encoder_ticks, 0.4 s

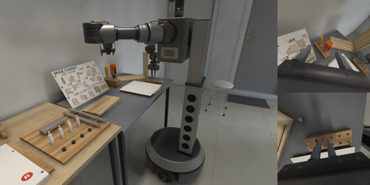R joints 82 31 -119 131 -68 -27 96, 331 -224 810, 0 0 -100, -100 -1 0, 20. L joints 94 53 -95 122 -36 -18 -75, 581 160 1082, 58 -58 -57, -71 -71 0, 80. Torso joints 756. Base. Camera -260 1132 1279, 45 -80 -40, -87 -48 -3
2981,2402,689,3542,1274,1743,3143,20,3121,2647,973,3431,1642,1840,1200,80,756,0,0,2048

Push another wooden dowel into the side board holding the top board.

2954,2402,687,3517,1286,1724,3120,20,3121,2646,973,3431,1642,1840,1201,80,756,0,0,2048
